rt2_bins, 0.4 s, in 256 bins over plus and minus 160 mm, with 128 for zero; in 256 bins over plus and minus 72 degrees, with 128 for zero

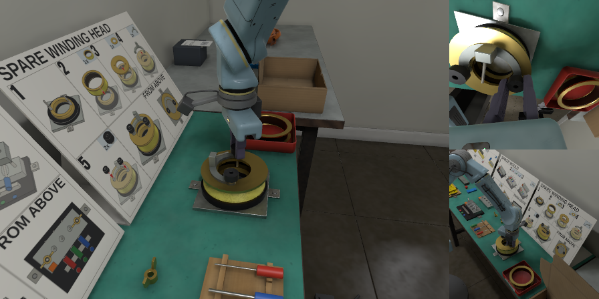R 428 -362 854, 0 0 -100, 41 -91 0, 24. Camera 370 122 1171, 13 -82 -56, -99 -16 -1

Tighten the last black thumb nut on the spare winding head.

0 121 127 128 127 128 51 255
